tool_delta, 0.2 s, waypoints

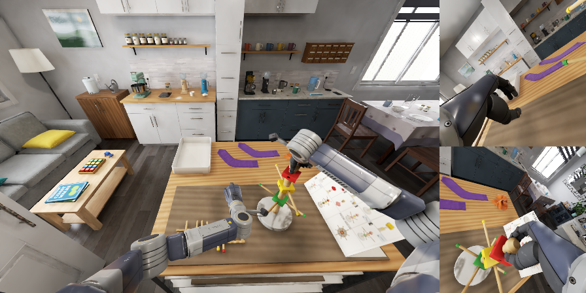R 312 453 431, 2 100 3, 70 -3 71, 19, tips 17 31 124, 24 67 126, 7 63 126, -10 42 56, -22 42 51. L 70 656 451, -6 85 53, 10 53 -84, 26, tips 15 -27 125, 24 -67 125, 6 -67 125, -10 -40 66, -21 -39 59. Base. Head 0 37. Camera 1711, 0 61 79, 100 0 0

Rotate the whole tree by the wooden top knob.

R500498495500500500485t502531487i497483495m499484492r499499501l501499501 L499500499500500500501t500499500i500500500m500500500r500500500l501500500 B500500500 E500500
